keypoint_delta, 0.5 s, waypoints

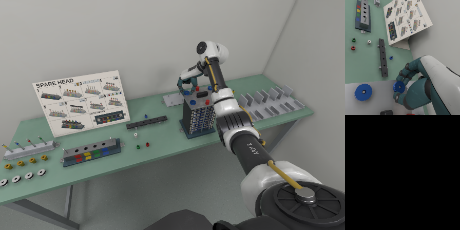R 72 470 622, 0 100 0, -96 0 28, 21, tips 15 28 124, 24 64 125, 6 64 125, -10 40 65, -22 39 59. Base. Head -28 45. Camera 713, 0 71 70, 100 0 0

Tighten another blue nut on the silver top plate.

R501499501478501497518501499t505538483i497481493m499483492r500500494l502501495 B500500500
